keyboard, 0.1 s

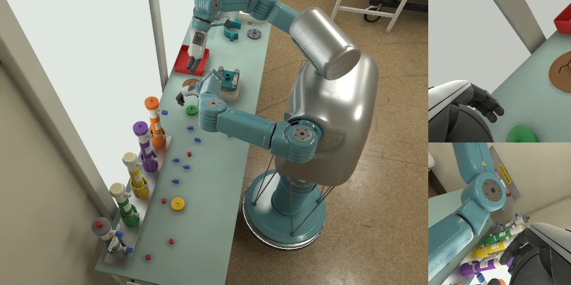R -55 854 882, -26 96 4, -16 0 -99, 14, tips 18 27 107, 17 67 107, 6 44 74. L -74 1196 1005, 0 100 0, 98 0 -22, 62, tips 15 -8 124, 21 -85 125, 4 -85 125. Base. Camera 1254, 2 83 55, 100 -3 0

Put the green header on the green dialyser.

L> f6 x1
